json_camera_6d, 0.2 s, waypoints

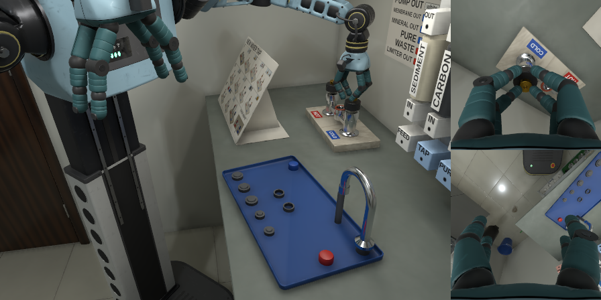R -115 -81 430, 7 86 51, 61 -44 66, 112, tips 19 -66 131, 19 66 131, -19 66 131, -19 -66 131. L 384 -171 1043, 7 86 51, -70 -32 64, 11, tips 19 14 131, 19 -13 131, -19 -14 131, -19 14 131. Base. Camera 586, -7 -86 -51
{"right": {"position": [-0.115, -0.081, 0.430], "rotation": [-0.790, -0.262, 0.554, 0.609, -0.444, 0.658], "gripper": 0.112, "thumb": [0.019, -0.066, 0.131], "index": [0.019, 0.066, 0.131], "middle": [-0.019, 0.066, 0.131], "ring": [-0.019, -0.066, 0.131]}, "left": {"position": [0.384, -0.171, 1.043], "rotation": [-0.713, 0.402, -0.574, -0.697, -0.321, 0.641], "gripper": 0.011, "thumb": [0.019, 0.014, 0.131], "index": [0.019, -0.013, 0.131], "middle": [-0.019, -0.014, 0.131], "ring": [-0.019, 0.014, 0.131]}, "base": [0.000, 0.000, 0.000]}

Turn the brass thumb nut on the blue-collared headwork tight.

{"right": {"position": [-0.115, -0.081, 0.430], "rotation": [-0.790, -0.263, 0.554, 0.609, -0.444, 0.658], "gripper": 0.112, "thumb": [0.019, -0.066, 0.131], "index": [0.019, 0.066, 0.131], "middle": [-0.019, 0.066, 0.131], "ring": [-0.019, -0.066, 0.131]}, "left": {"position": [0.383, -0.168, 1.047], "rotation": [-0.785, 0.364, -0.502, -0.616, -0.364, 0.699], "gripper": 0.012, "thumb": [0.019, 0.014, 0.131], "index": [0.019, -0.014, 0.131], "middle": [-0.019, -0.014, 0.131], "ring": [-0.019, 0.014, 0.131]}, "base": [0.000, 0.000, 0.000]}
